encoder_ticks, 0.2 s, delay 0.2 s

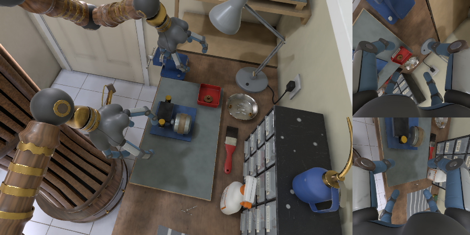R joints 15 62 -90 128 38 -89 124, 489 202 249, 38 41 -83, 90 -38 23, 119, tips 0 -69 179, 69 0 179, 0 69 179, -69 0 178. L joints -58 -44 90 141 28 -103 -67, 415 618 240, 36 41 -84, -46 86 22, 119, tips 0 69 179, 69 0 179, 0 -69 179, -70 0 179. Torso joints 491. Camera 722 25 876, -24 43 -87, 83 55 4
2220,2756,1027,3501,2477,1031,3456,119,0,-69,179,69,0,179,0,69,179,-69,0,178,1383,1551,3067,3657,2370,874,1281,119,0,69,179,69,0,179,0,-69,179,-70,0,179,491

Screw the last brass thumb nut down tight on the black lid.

2235,2758,1016,3514,2465,1038,3444,120,0,-69,179,70,0,179,0,70,179,-70,0,178,1381,1550,3068,3657,2370,873,1282,119,0,70,179,69,0,179,0,-69,179,-70,0,179,491
